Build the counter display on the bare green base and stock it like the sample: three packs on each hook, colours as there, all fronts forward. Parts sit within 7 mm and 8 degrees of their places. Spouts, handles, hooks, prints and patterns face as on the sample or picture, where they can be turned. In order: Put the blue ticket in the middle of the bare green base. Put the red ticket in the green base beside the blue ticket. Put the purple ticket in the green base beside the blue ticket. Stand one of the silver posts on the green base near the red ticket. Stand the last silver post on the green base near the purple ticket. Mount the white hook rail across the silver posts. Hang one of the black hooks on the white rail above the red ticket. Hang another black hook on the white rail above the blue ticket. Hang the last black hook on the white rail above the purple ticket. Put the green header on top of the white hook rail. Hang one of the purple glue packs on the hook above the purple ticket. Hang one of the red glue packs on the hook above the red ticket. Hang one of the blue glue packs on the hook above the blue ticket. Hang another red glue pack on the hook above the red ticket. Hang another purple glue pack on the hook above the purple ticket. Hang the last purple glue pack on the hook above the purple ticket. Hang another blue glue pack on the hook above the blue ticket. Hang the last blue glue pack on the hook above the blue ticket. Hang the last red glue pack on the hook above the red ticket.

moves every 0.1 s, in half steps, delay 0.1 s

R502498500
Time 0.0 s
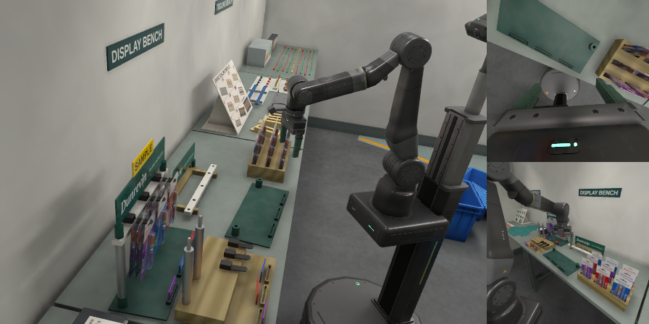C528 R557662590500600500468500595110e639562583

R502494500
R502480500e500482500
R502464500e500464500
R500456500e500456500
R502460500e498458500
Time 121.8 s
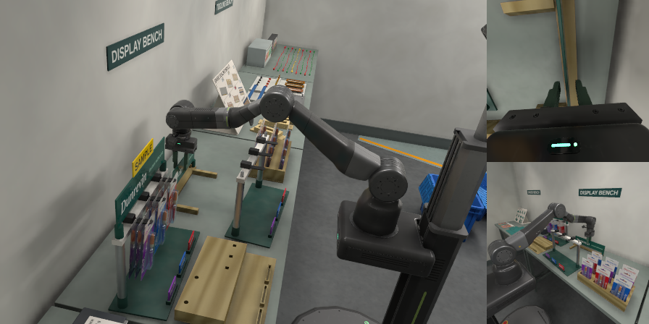C528 R457698599500600500402500518030e538610563

R502498498500500500500
hold
hold
hold
R502478500
R502458500
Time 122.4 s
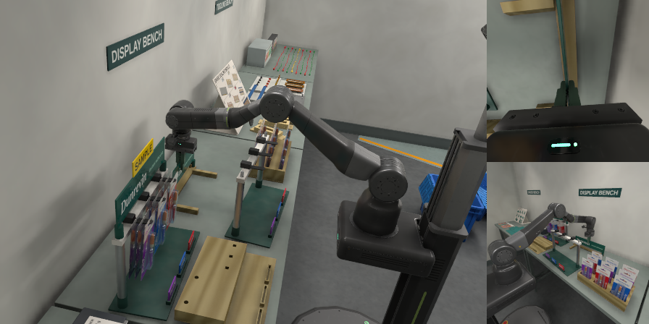C528 R457698599500600500402500518003e538610563

R502440500
R505430497
R521420492500502500500
R538416484
R554418476500502500500
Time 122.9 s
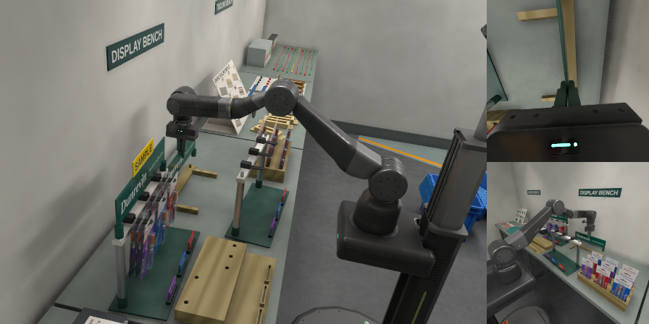C528 R459683598500600500402500518003e542602562

R566424472500502500500
R573430470500502500500
R575434468500502498500
R577436467500504498500
R579438465
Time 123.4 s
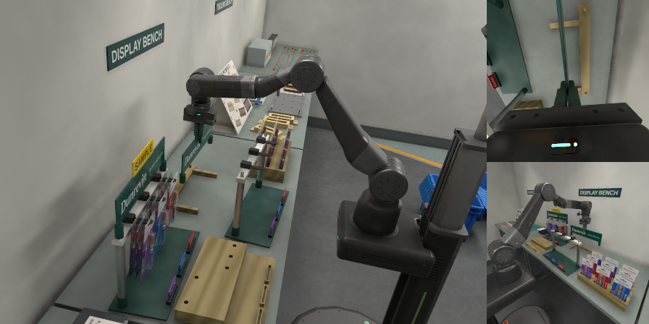C528 R476663591500600500402500520003e559579556

R580440465500502500500
R581442467
R581444467500502498500
R581444467500502498500
R582446464500502500500
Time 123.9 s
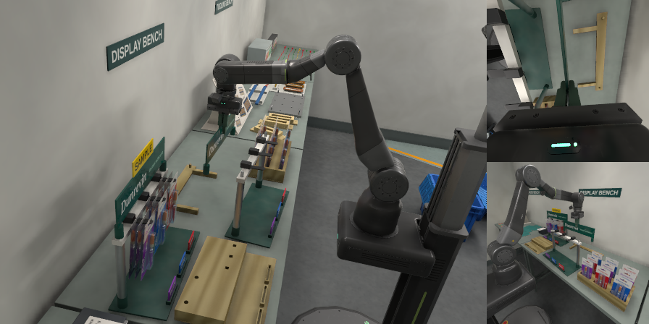C528 R497647582500600500403500522003e580562550

R584446464500504500500
R585448466
R579456467
R566472472500502498500
R549486480
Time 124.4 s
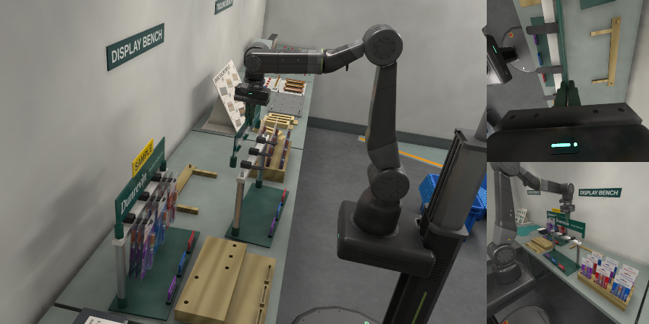C528 R519634572499600501403499525003e604552544

R525496491
R507500496
hold
hold
hold
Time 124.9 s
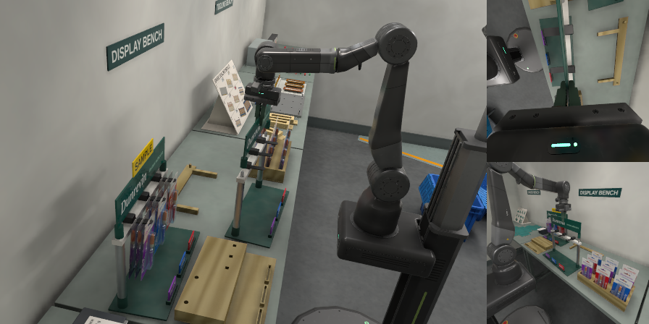C528 R525633570500600500403500525003e611550543

R502508500
R500518502
R500524502
R502524500
R502514500
